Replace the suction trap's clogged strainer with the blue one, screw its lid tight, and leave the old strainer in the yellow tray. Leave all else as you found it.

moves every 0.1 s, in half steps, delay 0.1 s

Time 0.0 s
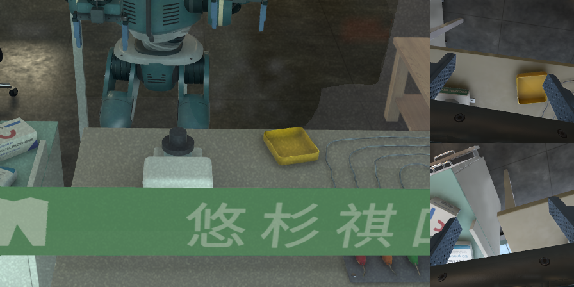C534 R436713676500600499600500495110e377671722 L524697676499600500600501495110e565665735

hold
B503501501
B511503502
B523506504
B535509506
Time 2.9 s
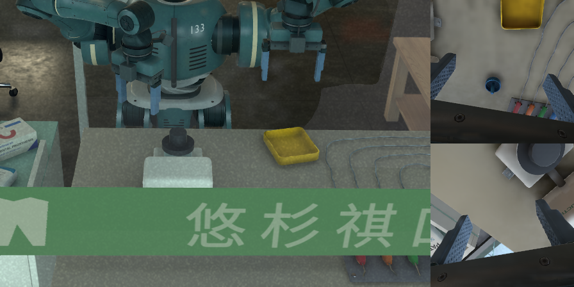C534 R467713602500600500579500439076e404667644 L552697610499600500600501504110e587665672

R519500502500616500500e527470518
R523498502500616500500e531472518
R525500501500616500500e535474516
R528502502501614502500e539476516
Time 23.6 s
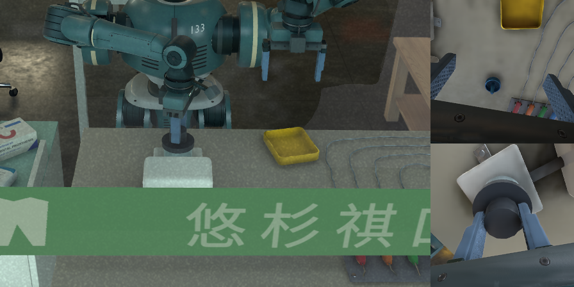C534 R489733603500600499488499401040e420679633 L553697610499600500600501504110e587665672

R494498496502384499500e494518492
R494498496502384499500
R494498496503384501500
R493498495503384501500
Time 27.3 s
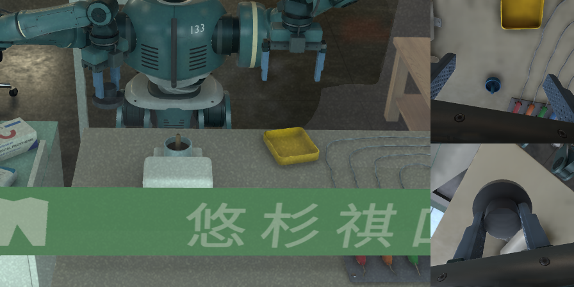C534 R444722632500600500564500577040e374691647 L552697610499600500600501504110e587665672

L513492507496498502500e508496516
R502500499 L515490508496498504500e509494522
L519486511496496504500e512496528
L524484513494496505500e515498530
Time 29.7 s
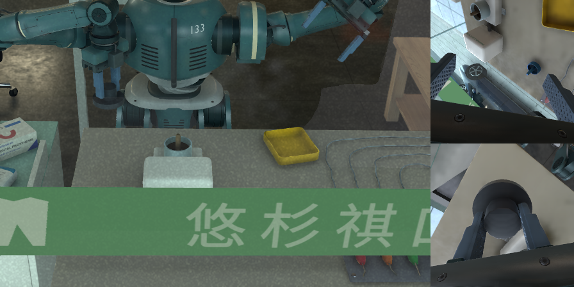C534 R445722632500600500564500577040e374691647 L571687635435565461575563480110e614698715

L460494460474512524500e513566449
L455488433471506523500e507568429
Re501496502 L444484419470504521500e499558413
L430482414477506521500e491548402
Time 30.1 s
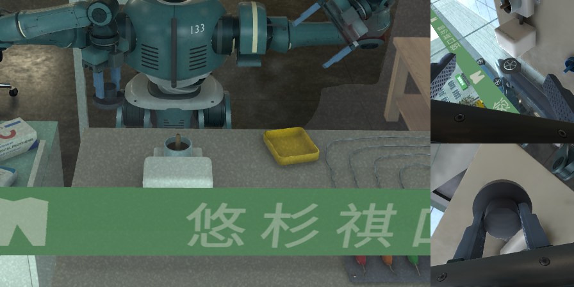C534 R445722632500600500564500577040e374691647 L562685627421544457561569461110e616712704

L412490419493510517500e479532383
L403514432517516512500e470516387
L401534449533520504500e462502394
L395544461540522496500e454488395
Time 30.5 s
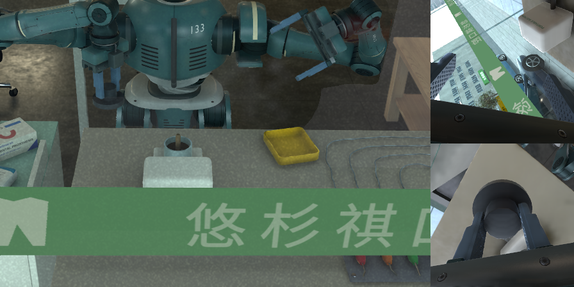C534 R445722632500600500564500577040e374691647 L544684610414533462549574454110e612719681

L392546471542522486500e448476401
Re500502500 L390544481540518478500e442462411
L394544490535514471500e437450420
L402544496530512467500e433446428
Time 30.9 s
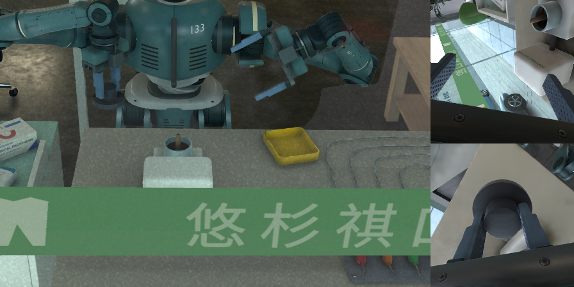C534 R445722632500600500564500577040e374691647 L517695604415552491552581472110e597711655

L411544500528508462500e432442440
L420542504522504460500e429436448
L431540505517500458500e430438459
L444538504513496455500e431438470
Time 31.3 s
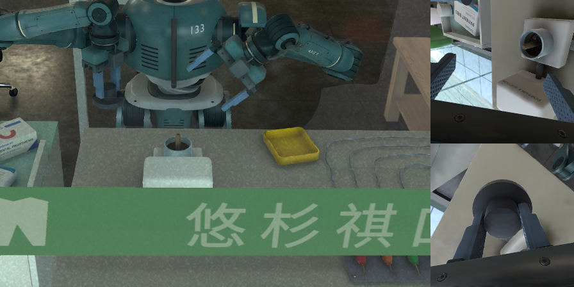C534 R445722632500600500564500577040e374691647 L499704604433574507572567483110e582698644

L456534502509492455500e434438479
L467530501505490457500e437442487
L476526501503490461500e443448493
L484522499499490462500e445450496
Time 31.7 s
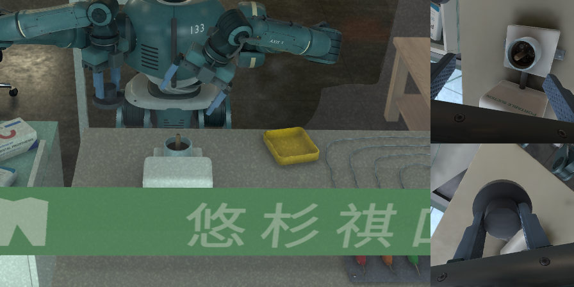C534 R445722632500600500564500577040e374691647 L490711605457590510589544490110e571689641

L489516496498488465500e450454503
L496512496496488469500e453460504
L497508495496488473500e459466507
L500506496495490476500e465470506
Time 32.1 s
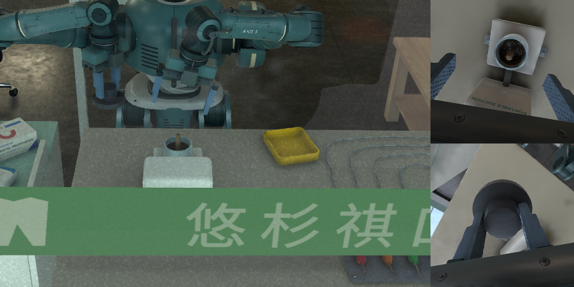C534 R445722632500600500564500577040e374691647 L488715604484599505599516499110e558677641

L502502495495490480500
L502502495495492485500
L503500496496494488500e481486507
L502500499498496492500
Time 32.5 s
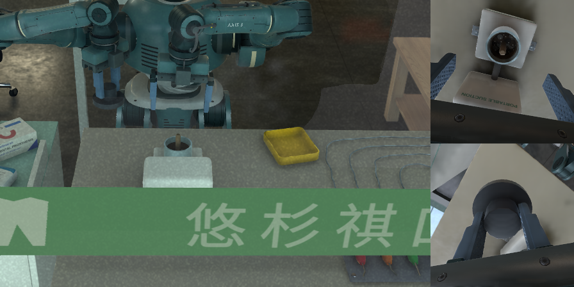C534 R445722632500600500564500577040e374691647 L488716603496600501600504505110e554674642

hold
hold
R500500500
hold
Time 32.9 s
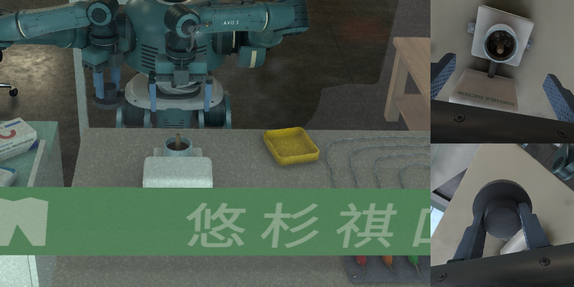C534 R445722632500600500564500577040e374691647 L488716603500600500600500506110e552673642

hold
L500508500500500500460
L500516500497500499460
L502530499497500499460
L502538499500500500460
L499536498501500502460
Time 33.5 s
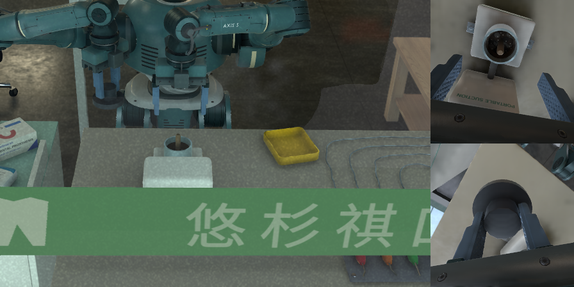C534 R445722632500600500564500577040e374691647 L488719603500600499600500506091e553674642

L500524500500500500460
L500510500500500500460
L500502500500500500468
L500500500
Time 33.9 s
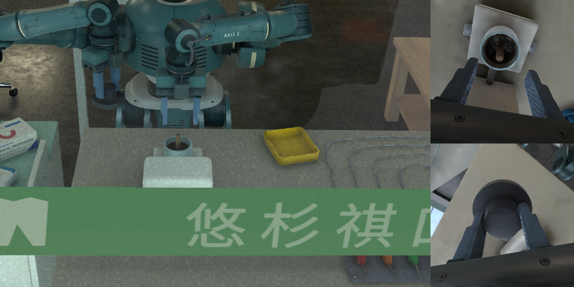C534 R445722632500600500564500577040e374691647 L488724603500600500600500506051e554676641

hold
hold
hold
L498512501502500499500
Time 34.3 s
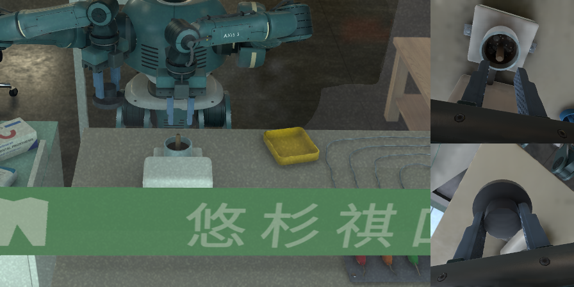C534 R445722632500600500564500577040e374691647 L488724603500600499600500506032e554676641

L496528502e498504496
L494548501
L496556500
L498548501
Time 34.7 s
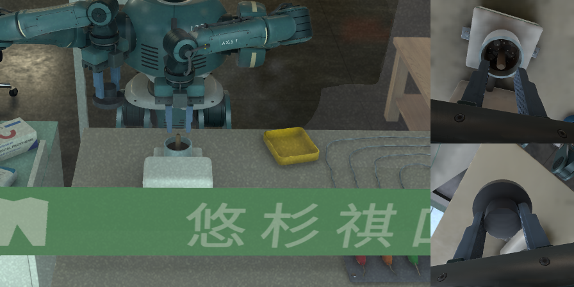C534 R445722632500600500564500577040e374691647 L488733603500600500600500506032e554679639

L501532502
L500514500
hold
L500500500
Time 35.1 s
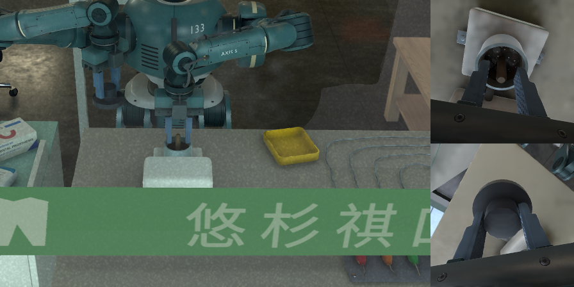C534 R445722632500600500564500577040e374691647 L488737603500600500600500506032e555681638

L500500500500500500468
hold
L500500500
hold
hold
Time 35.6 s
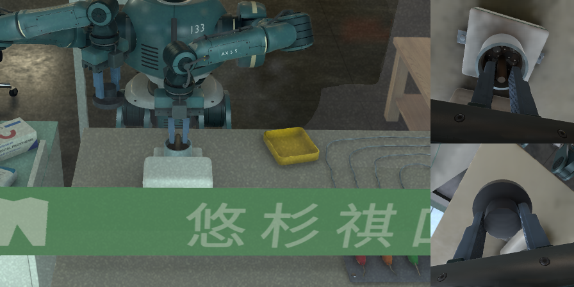C534 R445722632500600500564500577040e374691647 L488737603500600500600500506014e555681638

hold
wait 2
L500488500
L500474500
L500454500
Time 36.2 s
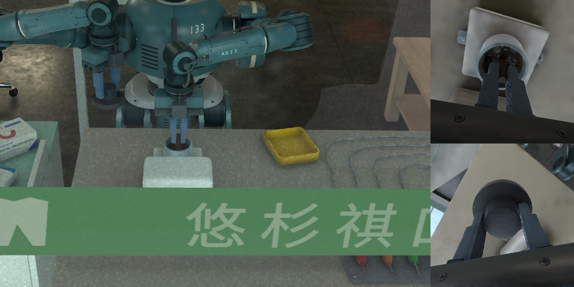C534 R445722632500600500564500577040e374691647 L487737603500600500600500506010e554681638

L504440503e496472515
L523436511e515468521
L547440519e540474527
L575462530e569488530
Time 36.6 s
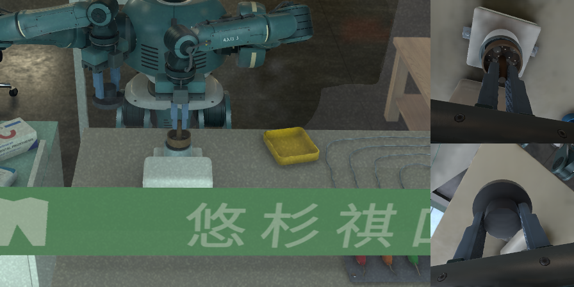C534 R445722632500600500564500577040e374691647 L491724604500600500600500506010e558675643

L594486536e590500538
L603502540e598508545
L604510542e597516550
L603516540e593524552
